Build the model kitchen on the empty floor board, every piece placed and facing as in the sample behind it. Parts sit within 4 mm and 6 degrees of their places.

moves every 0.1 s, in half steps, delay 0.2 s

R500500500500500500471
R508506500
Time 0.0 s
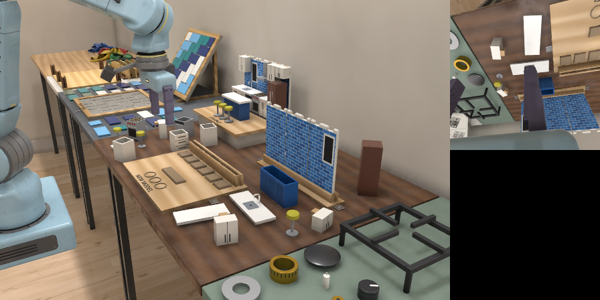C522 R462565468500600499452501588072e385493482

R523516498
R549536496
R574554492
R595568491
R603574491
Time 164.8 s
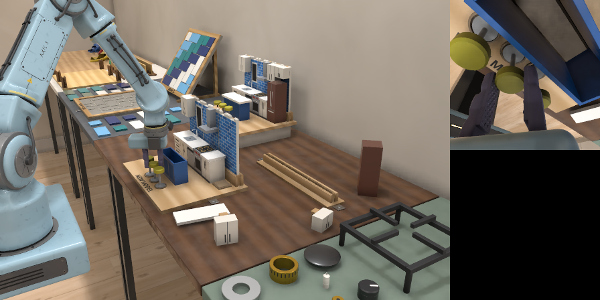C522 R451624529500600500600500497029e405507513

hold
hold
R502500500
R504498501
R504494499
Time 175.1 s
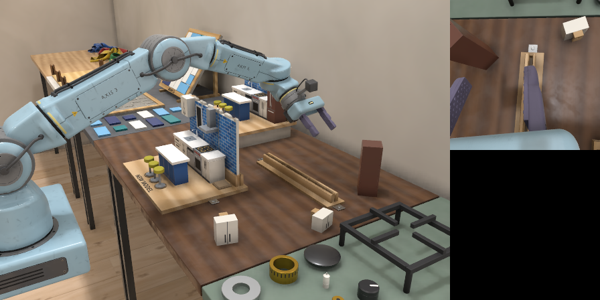C522 R562592504555563445430500429063e465539493

R587524507493440480500
R563522505497458487500
R538518505500478494500
R517510504
hold
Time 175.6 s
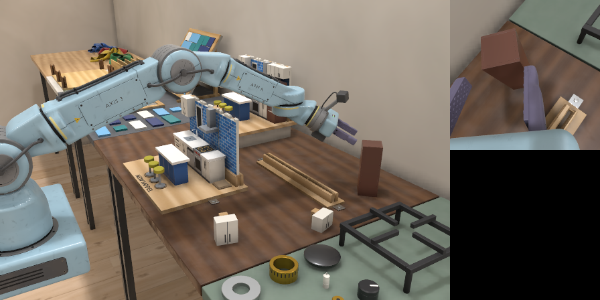C522 R586598505585547477474499403063e473545485

hold
R500500502500498500500
R500500500
hold
R494502499
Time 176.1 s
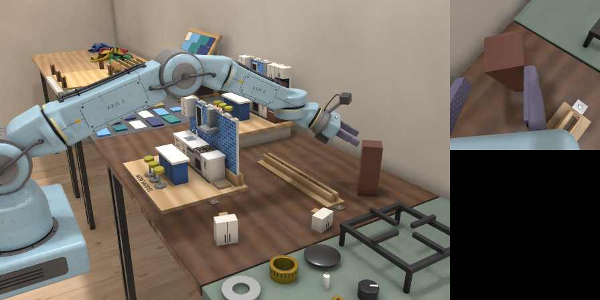C522 R586598505586547478476500403063e473546485

R481506493
R468508486
R465512483502500500500
R485516488
R526518502
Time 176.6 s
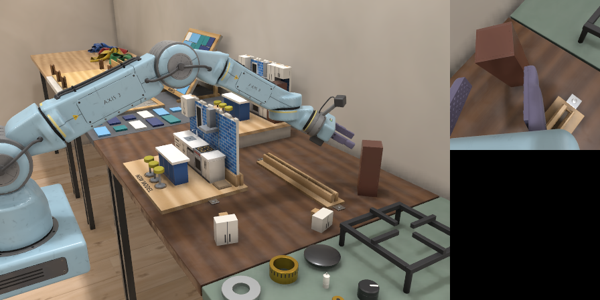C522 R582600503586547479476500403063e471541485

R557518510
R558520506
R548516500
R541518494
R531516493
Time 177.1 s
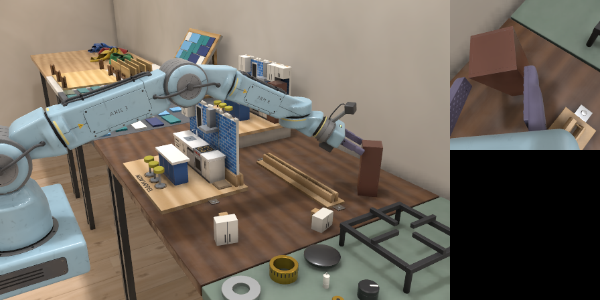C522 R591604503585547478475500403063e475551484

R517508498
R505500505500498500482
hold
hold
hold
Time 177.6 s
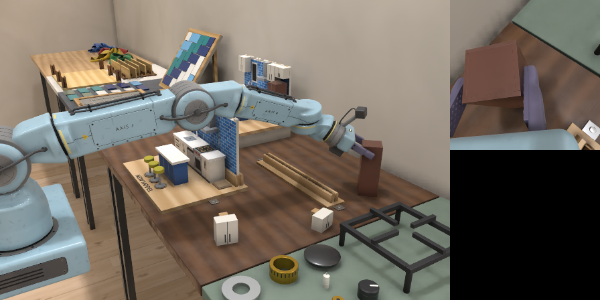C522 R596607503586547479476500403056e479564482

R500500500500500500493
hold
R498496500
R495486497500502500504
R484476492500504498500
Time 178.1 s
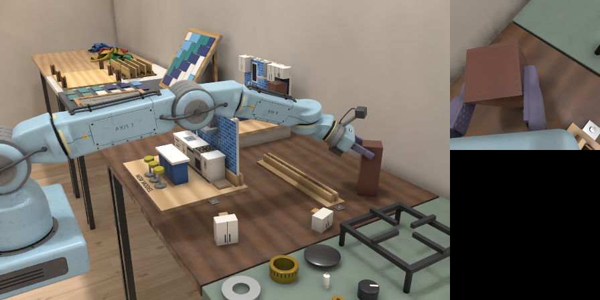C522 R596607503586547479476500403050e479564482

R466470481500508498500
R451466473500510500500
R437460464500514502500
R424454456500518502500e454394501
R413450451500520500500e447394497
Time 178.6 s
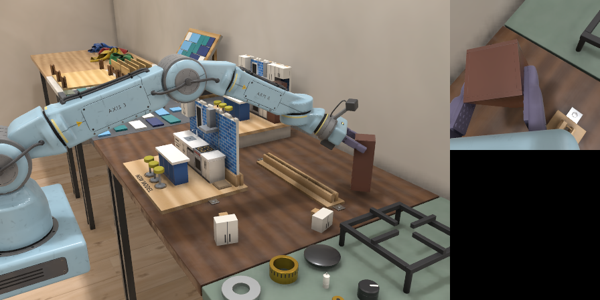C522 R588600499585547474471500404050e475549483

R404454447500520500500
R397464443500522500500
R390482439500524500500
R391504440500524502500
R390518439498524501500
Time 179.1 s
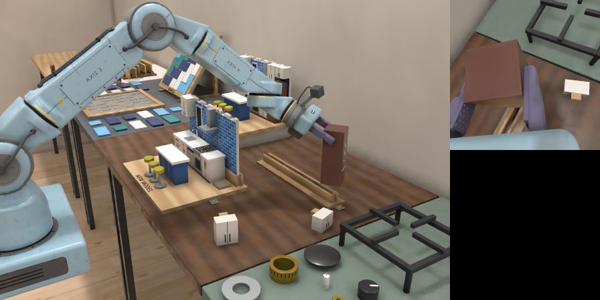C522 R562589485579547460454501411050e460521484

R397532443498522500500
R420552457500518500500e490496508
R445564472500514500500
R473556485
R491538496
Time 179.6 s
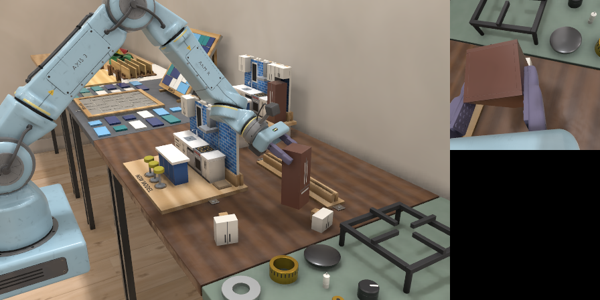C522 R537597471570547446439500421050e449511485

R498520500
hold
hold
R500500500
R500502500
R500506500
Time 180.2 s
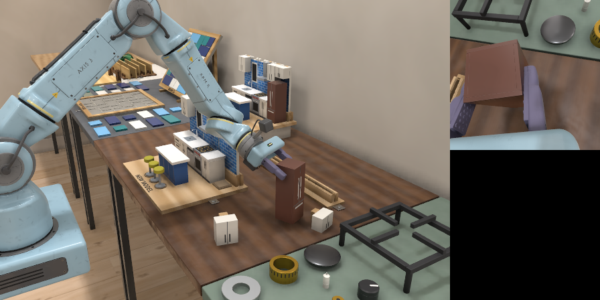C522 R534604470569547445437500422050e452515488

R500510500
R500510500
R498510500500500502500
R498512500
R500512500
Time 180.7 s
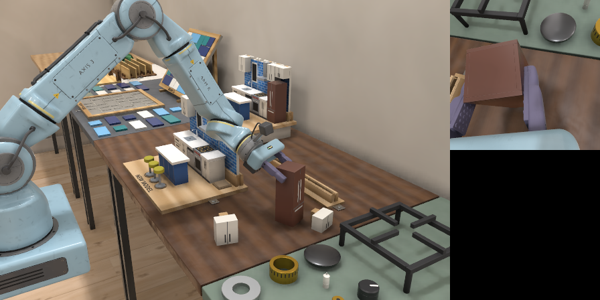C522 R534606470569547445437500422050e453516488

R500500500
hold
hold
hold
hold
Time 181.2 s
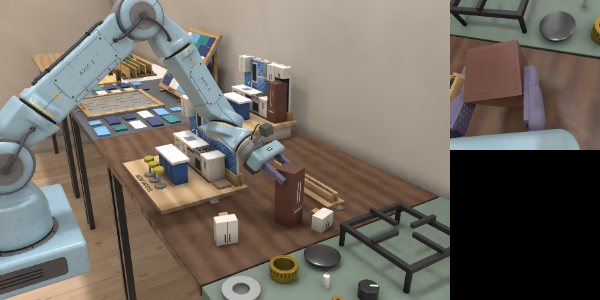C522 R534607469568547445437500422050e453516488

hold
R500500500500500500510
R502500500500500500509
hold
R500500500
hold
R499498498
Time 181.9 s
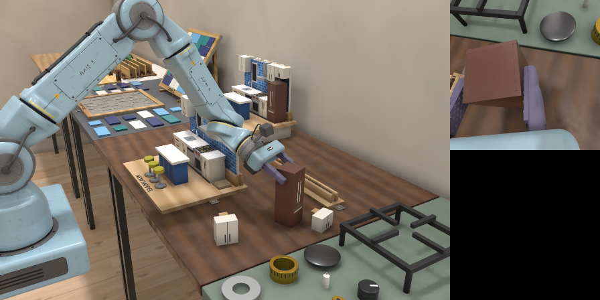C522 R534607469568547445437500422059e453517488

R494496499
R484488506
R474482520
R463474532
R456470534501500502500
R472472514508502510500
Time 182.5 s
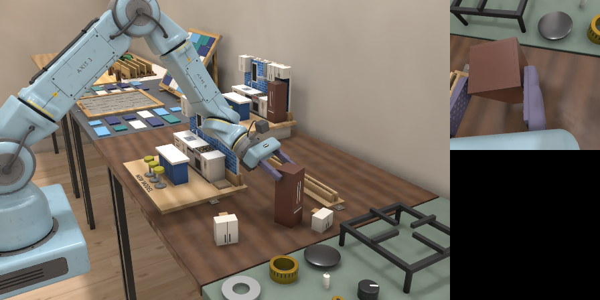C522 R531605471568547445437500422059e450514489

R492480490515502520504
R506482475524500529500
R509480473527500532500
R514484479527500532500
R518490486529500534500
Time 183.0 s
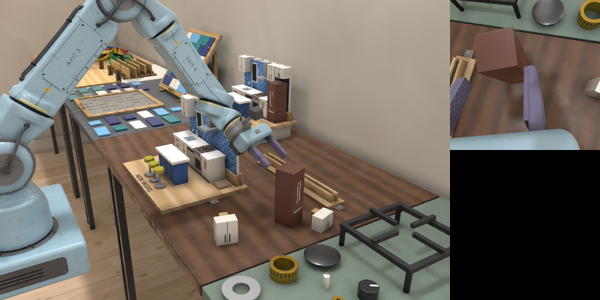C522 R526598473561562450437499422063e445504480

R521494489530500536500
R523492489531500539500
R523492489533500541500
R525490490536500544500
R528488488541500550500
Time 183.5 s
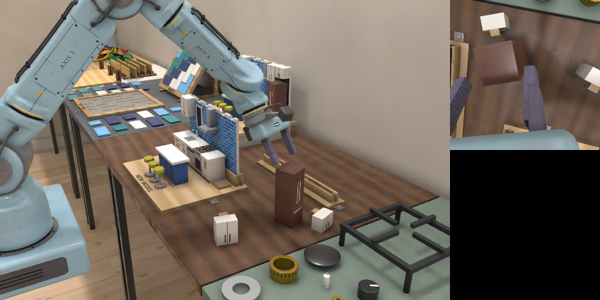C522 R530595468536588470437500422063e451502459

R528486488543500552500
R526486488541500550500
R521488491534500544500
R512502495523500531500
R502518500513500516500
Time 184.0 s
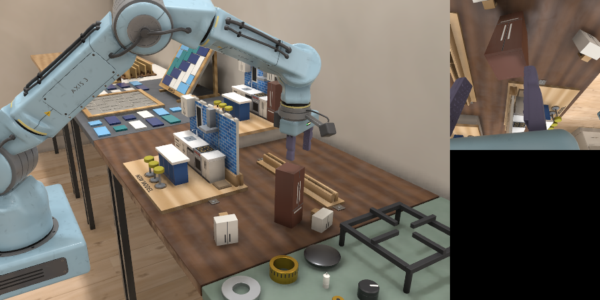C522 R537591465494600505437500422063e466515440

R493530504
R493536504
R495526505
R498510501
hold
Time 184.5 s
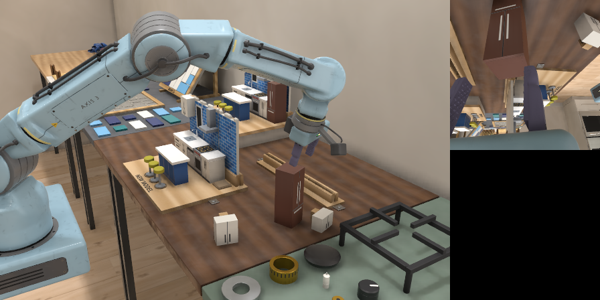C522 R538596465480597517437500422063e472525437

hold
R488504505
R478510513500502500500
R476526515
R481542512
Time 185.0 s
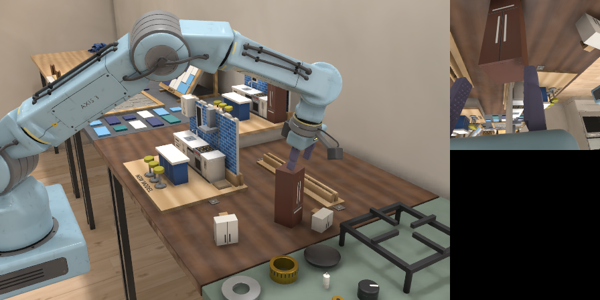C522 R536598466480597516437500422063e472524436

R488546507
R495536505
R499520504
R501506504500500500483
hold
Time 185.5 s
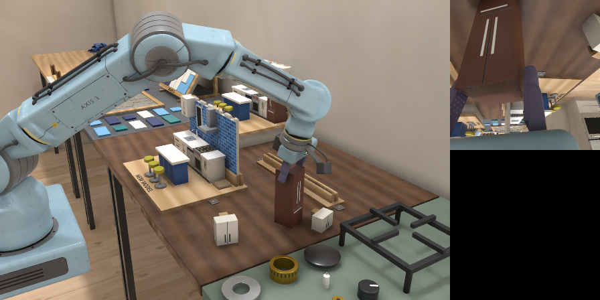C522 R533607469480597517436500423063e472524436

R502500500
hold
R500500500500500500493
R500500500
R500498500
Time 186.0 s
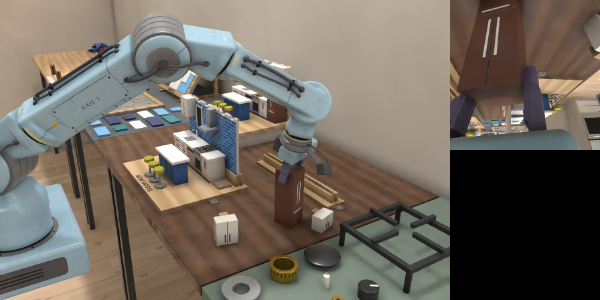C522 R533607469480597517437500423050e473525437

R500484500500502500500
R497470505500506500500
R483470516500520500500
R469476531498538501500
R457484547498558501500
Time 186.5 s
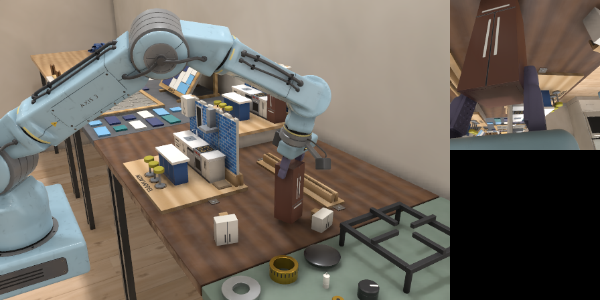C522 R532603470481597518433500425049e472523437

R445488562500574500500
R438492567500582500500
R438492565500584500500
R441494563498582500500
R441492563498582500500
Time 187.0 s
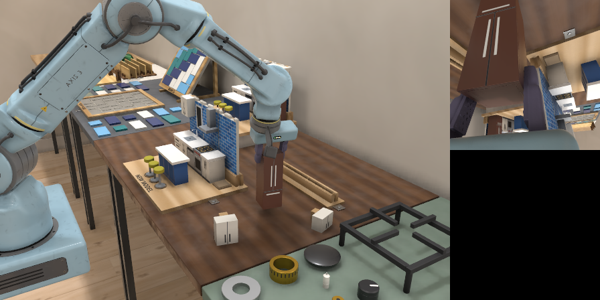C522 R519600485494597525402500478049e461509443

R441492561498578500500
R444492558500576500500
R448494553500572502500
R453494546500564502500
R457496547498560500500
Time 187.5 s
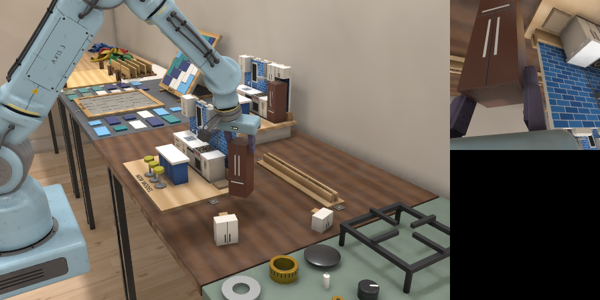C522 R503598501513597523413500549049e444496459

R459494549498558500500
R467496556500550500500
R488498563500532500500
R506502565500514500500
R511514546
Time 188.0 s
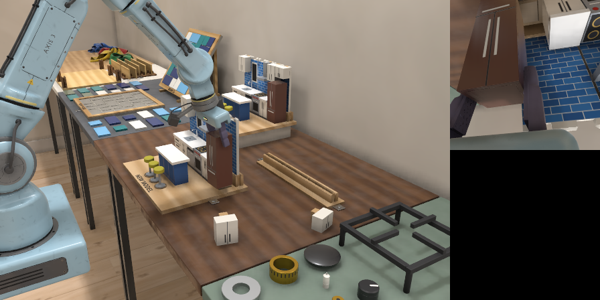C522 R493597517523597513450500587049e428494480

R506520524
R502514509500500500500
hold
hold
hold
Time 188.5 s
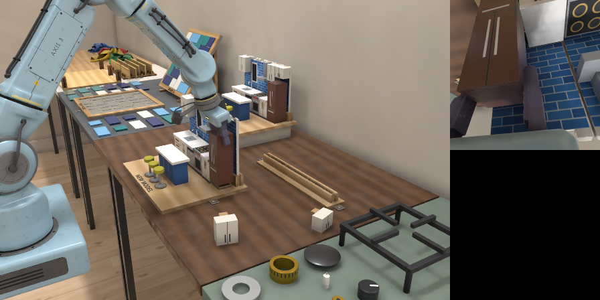C522 R495600524523597513452500588049e430497486

R500506502
R499512504500498498500
R500516502
R500514500500500498500
R500510500
R500508500
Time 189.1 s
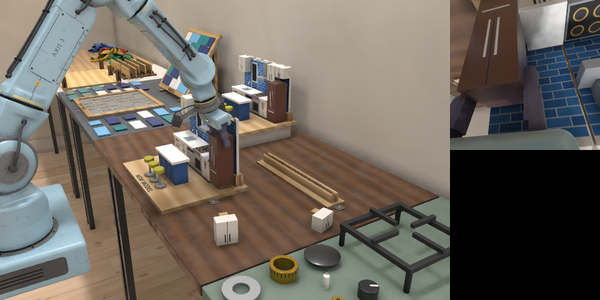C522 R494603524523596513451500587049e431499487

hold
hold
hold
R500500500500500500510
hold
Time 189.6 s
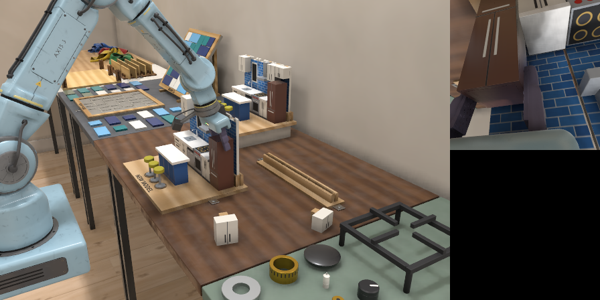C522 R494604524524596513451500587049e432499487

hold
hold
hold
R498500501
R497496505
R497480503
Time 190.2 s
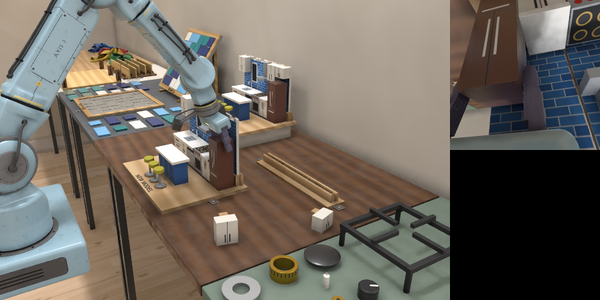C522 R494604524524596513451500587060e432499487

R500464502
R500452498
R500450492500502502500
R500466467499504504500
R501484438496506507495
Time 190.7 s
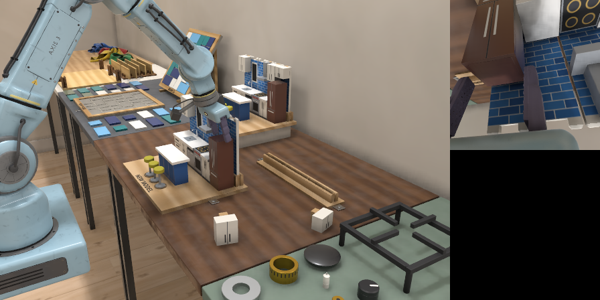C522 R494596525524596513451500587060e428496485

R503496406493510511500
R502498385493514513500
R501508374494516515500
R502524379494514515500
R502546387495512513500
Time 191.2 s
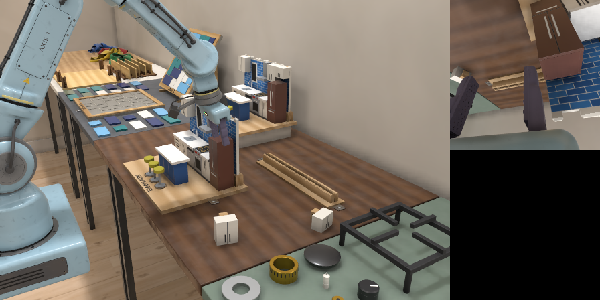C522 R494593502516598507460500592055e427491476

R501564389495514513500
R502572395495514513500
R500574401495512511500
R499558421498508510500
R500542442499506506500
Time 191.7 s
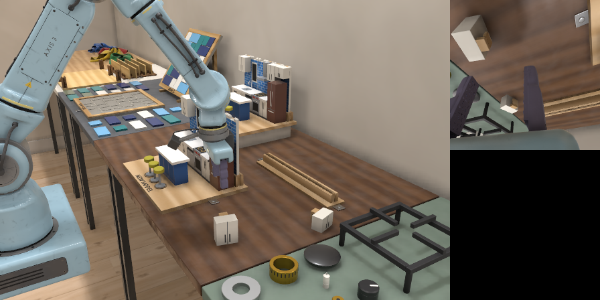C522 R495608472504600501472500596055e438494466

R501532471499504504500
R500524492
R500514500
hold
hold
